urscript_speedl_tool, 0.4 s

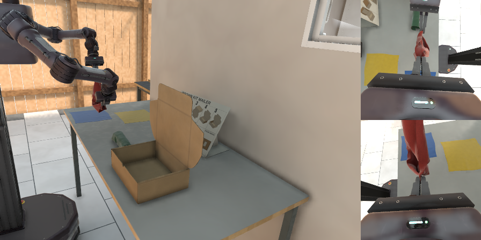R -437 467 1481, -36 67 65, 88 0 48, 3. L -512 327 1621, 25 86 -45, -88 0 -48, 2. Base. Camera 1461, 2 34 94, 100 -6 0

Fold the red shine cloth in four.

speedl(in_tool([0.027, -0.001, 0.100, 0.00, 0.37, 0.01]), a=5) # right
rq_move(243) # right
speedl(in_tool([0.033, -0.002, -0.034, -0.01, 0.08, 0.01]), a=5) # left
rq_move(255) # left
set_base([0.000, 0.000, 0.000])
